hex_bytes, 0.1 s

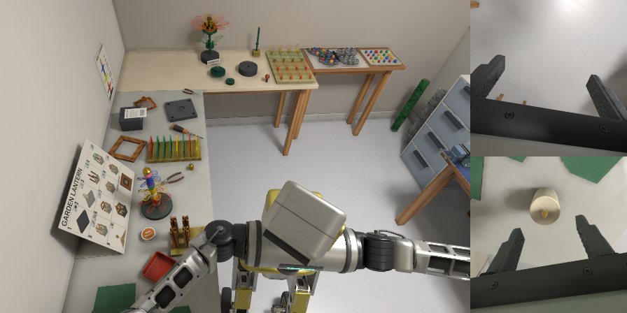R -121 1025 -149, 0 100 1, 77 0 64, 70. L 601 784 31, 0 100 0, 96 0 29, 110. Base. Camera 1925, 4 76 65, 100 -5 0

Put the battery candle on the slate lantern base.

7FD8028138008008005D1800800800800800800000800800800
